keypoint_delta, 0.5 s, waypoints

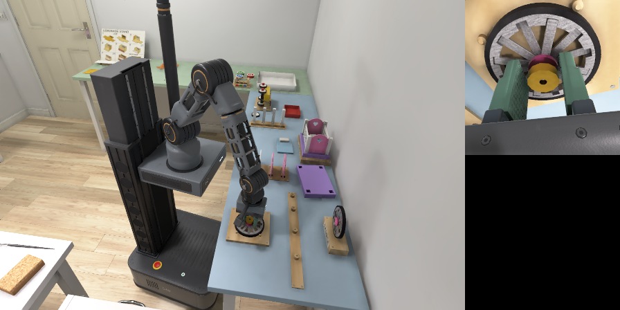R 81 744 620, 0 100 0, -96 0 29, 33. Base. Camera 785, 1 59 81, 100 -2 0

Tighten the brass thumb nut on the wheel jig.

R500499501482500531518501466 B500500500
